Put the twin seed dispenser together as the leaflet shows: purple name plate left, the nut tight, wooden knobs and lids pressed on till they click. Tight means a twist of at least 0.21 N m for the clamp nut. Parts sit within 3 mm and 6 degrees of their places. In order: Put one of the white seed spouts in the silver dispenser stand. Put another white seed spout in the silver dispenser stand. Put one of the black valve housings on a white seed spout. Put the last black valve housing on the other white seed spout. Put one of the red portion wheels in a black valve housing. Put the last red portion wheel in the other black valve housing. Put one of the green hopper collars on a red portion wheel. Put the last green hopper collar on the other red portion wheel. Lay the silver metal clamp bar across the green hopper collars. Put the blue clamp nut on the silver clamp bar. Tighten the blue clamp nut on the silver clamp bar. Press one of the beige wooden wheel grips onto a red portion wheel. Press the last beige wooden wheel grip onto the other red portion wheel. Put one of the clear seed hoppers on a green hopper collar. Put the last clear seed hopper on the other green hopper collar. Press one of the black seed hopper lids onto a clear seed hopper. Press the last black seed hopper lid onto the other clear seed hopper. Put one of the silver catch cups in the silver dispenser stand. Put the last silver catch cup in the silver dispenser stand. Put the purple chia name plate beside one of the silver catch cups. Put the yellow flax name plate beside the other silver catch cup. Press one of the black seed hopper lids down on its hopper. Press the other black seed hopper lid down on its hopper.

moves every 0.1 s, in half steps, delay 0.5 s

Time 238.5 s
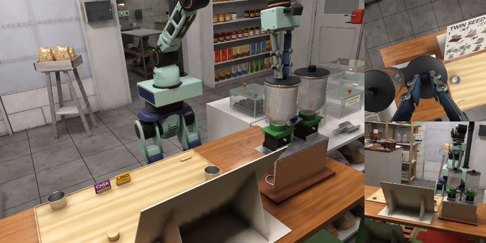C524 R572565461507599485413498451022e511509538

R501520498
R502528497
hold
R500528497
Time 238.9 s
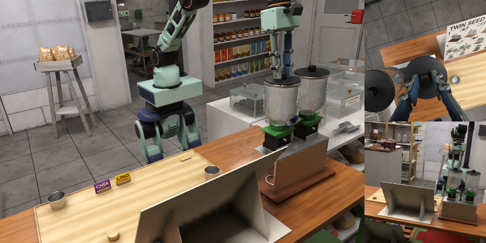C524 R572566461507599485413498451030e511508538

hold
R498528496
R496528495
R495528497
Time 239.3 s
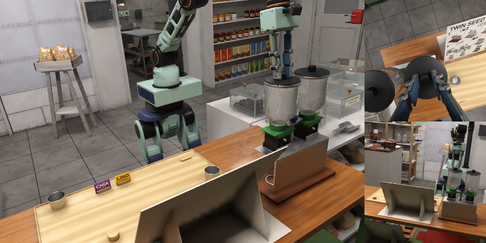C524 R572566461507598484413499451030e511508538

hold
hold
hold
R498526496
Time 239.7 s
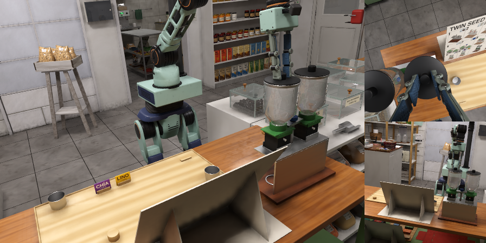C524 R572566461508598484413499451030e510508538

R501514498
R504504501502500504490
R504500501500500503490
R502500501499500502490
R500500500500500500477
